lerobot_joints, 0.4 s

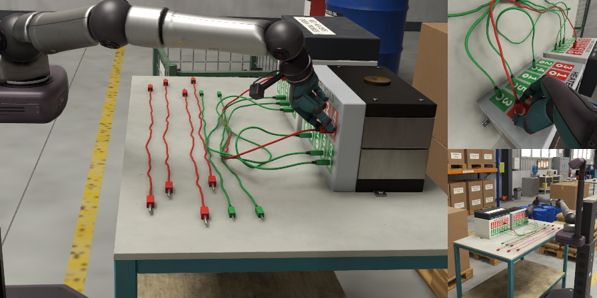R joints 47 76 63 30 -25 72 -144, 739 -313 131, 68 -19 -70, -11 92 -36, 14, tips 15 26 124, 15 68 125, 6 43 69, -10 41 61, -22 40 55. Torso joints 680. Base. Camera 357 -1602 574, 12 93 -36, 99 -11 5
{"j1.pos": 46.9, "j2.pos": 75.9, "j3.pos": 63.0, "j4.pos": 29.7, "j5.pos": -24.9, "j6.pos": 71.9, "j7.pos": -144.3, "grip.pos": 15, "thumb_x.pos": 15.5, "thumb_y.pos": 26.3, "thumb_z.pos": 124.2, "index_x.pos": 15.3, "index_y.pos": 68.2, "index_z.pos": 125.4, "middle_x.pos": 6.4, "middle_y.pos": 43.2, "middle_z.pos": 68.9, "ring_x.pos": -9.8, "ring_y.pos": 40.6, "ring_z.pos": 61.2, "little_x.pos": -21.6, "little_y.pos": 39.9, "little_z.pos": 55.5, "t1.pos": 680.0, "forward.pos": 0.0, "left.pos": 0.0, "turn_left.pos": 0.0}

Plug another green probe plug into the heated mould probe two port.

{"j1.pos": 51.1, "j2.pos": 72.6, "j3.pos": 63.4, "j4.pos": 37.6, "j5.pos": -24.3, "j6.pos": 69.3, "j7.pos": -142.3, "grip.pos": 14, "thumb_x.pos": 14.8, "thumb_y.pos": 26.7, "thumb_z.pos": 124.1, "index_x.pos": 15.1, "index_y.pos": 67.4, "index_z.pos": 125.5, "middle_x.pos": 6.1, "middle_y.pos": 43.3, "middle_z.pos": 72.9, "ring_x.pos": -9.8, "ring_y.pos": 40.5, "ring_z.pos": 64.6, "little_x.pos": -21.5, "little_y.pos": 39.8, "little_z.pos": 58.2, "t1.pos": 680.1, "forward.pos": 0.1, "left.pos": -0.2, "turn_left.pos": 0.0}
